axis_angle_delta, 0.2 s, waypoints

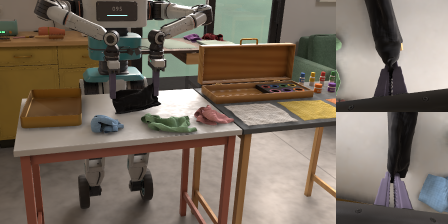R 446 -71 76, 0 0 -100, 100 1 0, 9. L 444 129 76, 0 0 -100, -100 -1 0, 3. Base. Camera 2111 -300 618, -90 27 -35, 27 96 3

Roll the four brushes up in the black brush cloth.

right position: -0.2 0.1 -1.7; rotation: 0.56 -0.81 -0.19 0.2; gripper: 0.5
left position: -0.1 0.0 -1.8; rotation: -0.47 -0.85 0.24 0.2; gripper: 0.2
base: 0.0 0.0 0.0
